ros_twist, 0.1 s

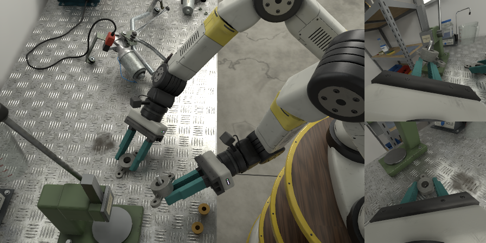R 745 -31 22, 44 64 -62, 82 -57 0, 47. L 607 114 131, 86 49 -14, 38 -79 -48, 18. Camera 544 435 848, 5 -60 -80, -100 -7 -2

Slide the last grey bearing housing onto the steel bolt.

right_twist: {linear: {x: -0.003, y: -0.009, z: 0.044}, angular: {x: 0.00, y: 0.00, z: 0.00}}
right_gripper: {position: 0.037}
left_twist: {linear: {x: 0.000, y: 0.000, z: 0.000}, angular: {x: 0.00, y: 0.00, z: 0.00}}
left_gripper: {position: 0.000}
